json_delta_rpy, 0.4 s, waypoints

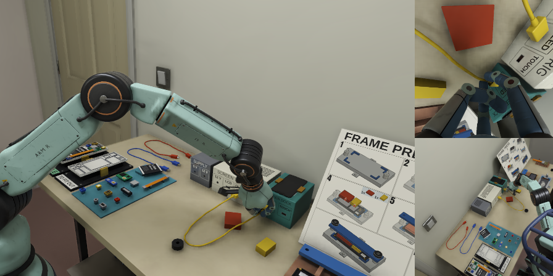R 542 -369 48, 47 3 -88, 88 7 47, 15, tips 0 28 100, 9 4 147, -8 4 147. Base. Camera -99 -731 565, 68 64 -37, 70 -71 6

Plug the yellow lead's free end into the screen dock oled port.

{"arm": {"position": {"x": 8.8, "y": 0.7, "z": 0.3}, "grip": 0.00, "index": {"index_x": -7.6, "index_y": -1.6, "index_z": -3.9}, "middle": {"middle_x": 7.1, "middle_y": -1.6, "middle_z": -3.9}}, "base": {"forward": -0.1, "left": 0.1, "turn_left": 0.0}}
